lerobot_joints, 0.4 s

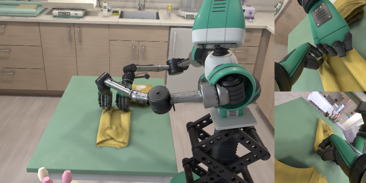R joints 48 43 -41 101 87 -68 -45, 500 -92 19, 3 16 -99, 18 97 16, 0, tips 17 45 122, 20 59 126, 4 56 125, -13 53 122, -28 54 109. L joints 84 -1 -70 44 87 -71 -51, 597 -89 20, 0 12 -99, -2 99 12, 0, tips 17 -44 121, 22 -60 126, 5 -58 125, -12 -53 122, -28 -55 109. Torso joints 194. Base. Camera 439 1315 850, 0 -89 -46, -100 -2 3
{"right_j1.pos": 48.3, "right_j2.pos": 43.1, "right_j3.pos": -41.1, "right_j4.pos": 101.0, "right_j5.pos": 87.0, "right_j6.pos": -67.6, "right_j7.pos": -44.5, "right_grip.pos": 0, "right_thumb_x.pos": 16.5, "right_thumb_y.pos": 44.8, "right_thumb_z.pos": 121.5, "right_index_x.pos": 19.8, "right_index_y.pos": 59.5, "right_index_z.pos": 125.6, "right_middle_x.pos": 4.1, "right_middle_y.pos": 56.0, "right_middle_z.pos": 124.9, "right_ring_x.pos": -12.8, "right_ring_y.pos": 52.5, "right_ring_z.pos": 121.6, "right_little_x.pos": -27.9, "right_little_y.pos": 53.7, "right_little_z.pos": 109.5, "left_j1.pos": 84.0, "left_j2.pos": -0.9, "left_j3.pos": -70.2, "left_j4.pos": 43.6, "left_j5.pos": 87.0, "left_j6.pos": -71.0, "left_j7.pos": -51.1, "left_grip.pos": 0, "left_thumb_x.pos": 17.3, "left_thumb_y.pos": -44.1, "left_thumb_z.pos": 121.5, "left_index_x.pos": 22.2, "left_index_y.pos": -59.5, "left_index_z.pos": 125.7, "left_middle_x.pos": 4.6, "left_middle_y.pos": -58.5, "left_middle_z.pos": 125.3, "left_ring_x.pos": -12.3, "left_ring_y.pos": -53.0, "left_ring_z.pos": 121.6, "left_little_x.pos": -27.9, "left_little_y.pos": -54.8, "left_little_z.pos": 109.4, "t1.pos": 194.5, "forward.pos": 0.0, "left.pos": 0.0, "turn_left.pos": 0.0}

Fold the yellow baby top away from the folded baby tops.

{"right_j1.pos": 52.7, "right_j2.pos": 42.0, "right_j3.pos": -42.1, "right_j4.pos": 102.8, "right_j5.pos": 84.7, "right_j6.pos": -71.5, "right_j7.pos": -38.4, "right_grip.pos": 0, "right_thumb_x.pos": 18.5, "right_thumb_y.pos": 65.6, "right_thumb_z.pos": 111.2, "right_index_x.pos": 19.8, "right_index_y.pos": 40.5, "right_index_z.pos": 118.6, "right_middle_x.pos": 4.2, "right_middle_y.pos": 47.3, "right_middle_z.pos": 120.9, "right_ring_x.pos": -12.7, "right_ring_y.pos": 50.9, "right_ring_z.pos": 121.5, "right_little_x.pos": -27.8, "right_little_y.pos": 53.1, "right_little_z.pos": 109.5, "left_j1.pos": 84.2, "left_j2.pos": 3.1, "left_j3.pos": -67.6, "left_j4.pos": 49.4, "left_j5.pos": 88.2, "left_j6.pos": -72.2, "left_j7.pos": -49.8, "left_grip.pos": 0, "left_thumb_x.pos": 18.5, "left_thumb_y.pos": -65.5, "left_thumb_z.pos": 110.8, "left_index_x.pos": 20.2, "left_index_y.pos": -41.1, "left_index_z.pos": 118.6, "left_middle_x.pos": 4.7, "left_middle_y.pos": -50.0, "left_middle_z.pos": 121.5, "left_ring_x.pos": -12.3, "left_ring_y.pos": -52.2, "left_ring_z.pos": 121.6, "left_little_x.pos": -27.8, "left_little_y.pos": -54.2, "left_little_z.pos": 109.4, "t1.pos": 194.7, "forward.pos": 0.0, "left.pos": 0.0, "turn_left.pos": 0.0}
